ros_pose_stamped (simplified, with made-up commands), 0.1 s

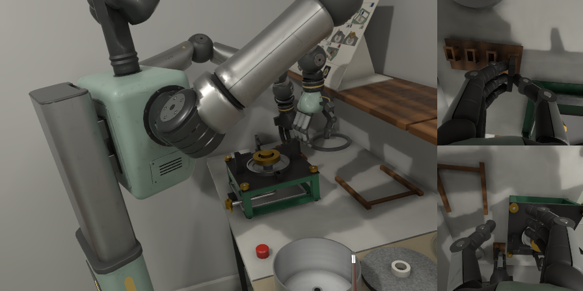R 515 -148 1022, -1 0 -100, -96 26 1, 51, tips 0 -35 145, 23 33 146, 0 34 147, -23 33 147. L 664 116 876, 11 3 -99, -41 -91 -7, 4, tips 0 12 144, 23 -9 147, 0 -9 146, -23 -10 146. Base. Camera -219 -819 1448, 47 79 -38, 81 -56 -17
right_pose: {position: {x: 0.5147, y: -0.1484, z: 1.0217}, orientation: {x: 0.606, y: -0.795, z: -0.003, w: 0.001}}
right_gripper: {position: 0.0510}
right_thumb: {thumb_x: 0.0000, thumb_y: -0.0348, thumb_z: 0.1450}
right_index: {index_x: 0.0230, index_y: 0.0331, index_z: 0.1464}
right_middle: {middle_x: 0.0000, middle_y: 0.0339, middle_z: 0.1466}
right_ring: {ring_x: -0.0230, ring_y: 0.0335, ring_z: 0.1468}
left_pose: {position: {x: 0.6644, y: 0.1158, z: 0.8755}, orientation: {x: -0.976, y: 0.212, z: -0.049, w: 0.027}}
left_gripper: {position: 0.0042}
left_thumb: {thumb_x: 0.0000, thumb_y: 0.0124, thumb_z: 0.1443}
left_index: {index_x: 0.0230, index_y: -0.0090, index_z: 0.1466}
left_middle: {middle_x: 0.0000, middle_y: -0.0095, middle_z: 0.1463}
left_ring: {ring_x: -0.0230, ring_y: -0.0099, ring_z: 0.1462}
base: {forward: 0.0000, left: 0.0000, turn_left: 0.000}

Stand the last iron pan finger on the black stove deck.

right_pose: {position: {x: 0.5147, y: -0.1487, z: 1.0217}, orientation: {x: 0.606, y: -0.795, z: -0.002, w: 0.001}}
right_gripper: {position: 0.0516}
right_thumb: {thumb_x: 0.0000, thumb_y: -0.0351, thumb_z: 0.1451}
right_index: {index_x: 0.0230, index_y: 0.0330, index_z: 0.1471}
right_middle: {middle_x: 0.0000, middle_y: 0.0336, middle_z: 0.1465}
right_ring: {ring_x: -0.0230, ring_y: 0.0336, ring_z: 0.1461}
left_pose: {position: {x: 0.6647, y: 0.1158, z: 0.8832}, orientation: {x: -0.976, y: 0.212, z: -0.049, w: 0.027}}
left_gripper: {position: 0.0000}
left_thumb: {thumb_x: 0.0000, thumb_y: -0.0110, thumb_z: 0.1321}
left_index: {index_x: 0.0230, index_y: 0.0038, index_z: 0.1409}
left_middle: {middle_x: 0.0000, middle_y: 0.0022, middle_z: 0.1410}
left_ring: {ring_x: -0.0230, ring_y: 0.0016, ring_z: 0.1409}
base: {forward: 0.0001, left: 0.0001, turn_left: 0.000}
